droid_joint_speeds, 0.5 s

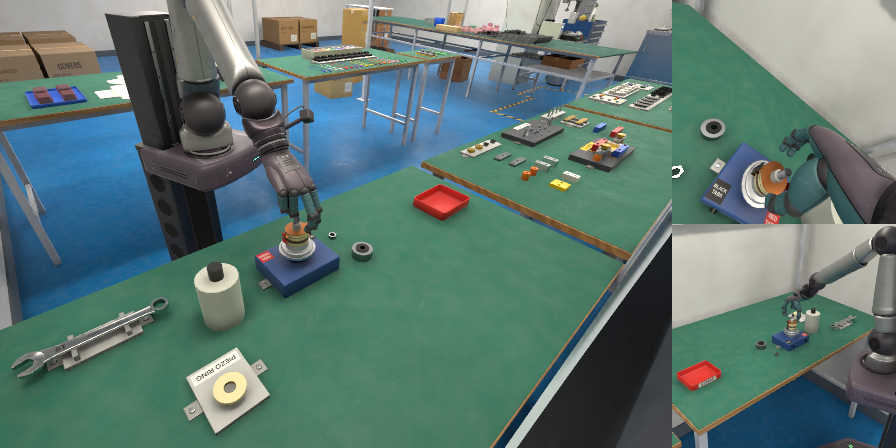R joints 34 14 8 115 4 14 -8, 490 -188 143, 1 0 -100, 93 -37 1, 62, tips 15 8 125, 24 85 126, 6 85 125, -10 41 66, -22 39 60. Torso joints 613. Base. Camera 810 -679 542, -35 74 -58, 89 46 4

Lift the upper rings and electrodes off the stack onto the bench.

[0.03, 0.11, 0.02, 0.06, 0.02, -0.16, -0.05, 0.36, 0.000, 0.000, 0.000, 0.000, 0.000, 0.000, 0.000, 0.000, 0.000, 0.000, 0.000, 0.000, 0.000, 0.000, 0.000, 0.000, 0.000, 0.000, 0.000]
